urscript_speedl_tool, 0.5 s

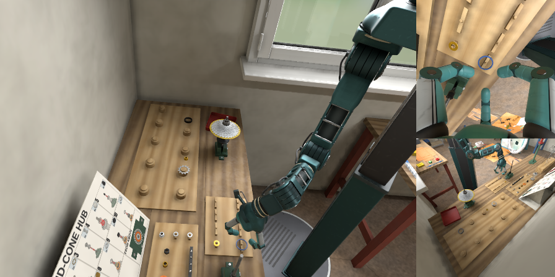R 215 827 462, 0 100 0, 100 0 -1, 46, tips 0 -31 137, 27 16 136, -27 16 136. Base. Camera 914, 7 66 75, 99 -11 0

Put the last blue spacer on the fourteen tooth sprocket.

speedl(in_tool([-0.004, 0.002, 0.095, 0.00, -0.01, -0.04]), a=5)
rq_move(175)
set_thumb([0.000, 0.000, 0.000])
set_index([0.000, 0.000, 0.000])
set_middle([0.000, 0.000, 0.000])
set_base([0.000, 0.000, 0.000])
